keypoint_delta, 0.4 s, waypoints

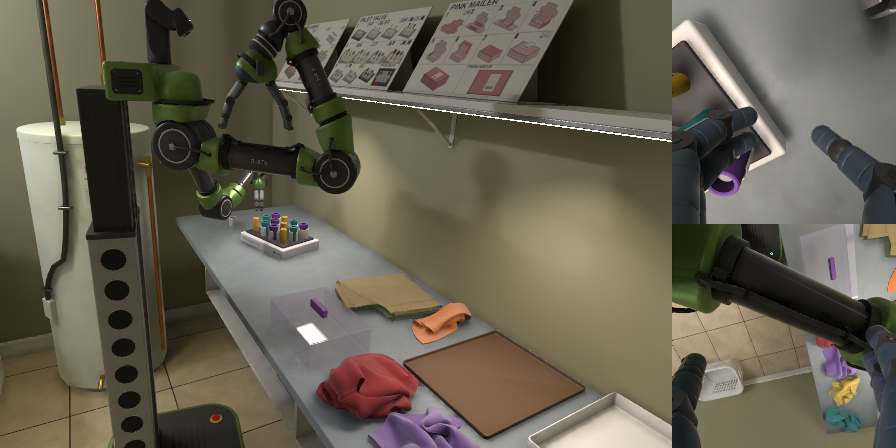R -174 110 1023, 0 100 0, 94 0 34, 126, tips 0 -75 146, 12 74 147, -12 74 147. L -336 606 2029, 0 100 -1, -17 1 99, 44, tips 0 32 145, 12 -30 146, -12 -30 147. Base. Camera 1590, 2 32 95, 100 -5 0

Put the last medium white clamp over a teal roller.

R500500501501500499501500499 L354562575499499507500500498t500500500i500500500m500500500 B500500500
